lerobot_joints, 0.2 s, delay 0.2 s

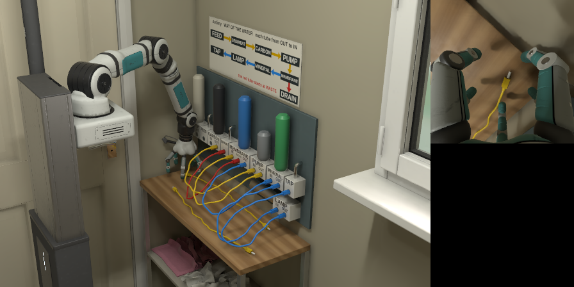R joints -28 79 73 17 26 28, 567 312 843, -1 14 -99, 97 -26 -5, 115, tips 0 -69 147, 61 -20 147, 38 52 147, -37 52 147, -61 -20 147. Torso joints 935. Base. Camera -578 -1834 1956, 48 79 -38, 85 -52 -1
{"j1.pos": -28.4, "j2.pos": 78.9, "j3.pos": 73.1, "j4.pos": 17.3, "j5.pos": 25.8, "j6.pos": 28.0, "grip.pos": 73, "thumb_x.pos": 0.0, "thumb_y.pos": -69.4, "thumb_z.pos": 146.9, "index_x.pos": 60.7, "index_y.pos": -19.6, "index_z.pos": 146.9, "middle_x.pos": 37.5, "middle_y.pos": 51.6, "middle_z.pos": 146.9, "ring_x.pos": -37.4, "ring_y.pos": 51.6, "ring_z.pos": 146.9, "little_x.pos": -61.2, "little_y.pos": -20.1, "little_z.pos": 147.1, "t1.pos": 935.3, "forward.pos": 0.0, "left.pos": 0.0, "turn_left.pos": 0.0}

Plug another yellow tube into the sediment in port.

{"j1.pos": -28.4, "j2.pos": 78.9, "j3.pos": 72.8, "j4.pos": 17.1, "j5.pos": 25.9, "j6.pos": 28.2, "grip.pos": 54, "thumb_x.pos": 0.0, "thumb_y.pos": -55.7, "thumb_z.pos": 147.0, "index_x.pos": 43.3, "index_y.pos": -14.2, "index_z.pos": 146.9, "middle_x.pos": 26.4, "middle_y.pos": 36.8, "middle_z.pos": 146.9, "ring_x.pos": -26.9, "ring_y.pos": 37.3, "ring_z.pos": 146.9, "little_x.pos": -44.3, "little_y.pos": -14.2, "little_z.pos": 147.1, "t1.pos": 935.3, "forward.pos": 0.1, "left.pos": 0.0, "turn_left.pos": 0.0}
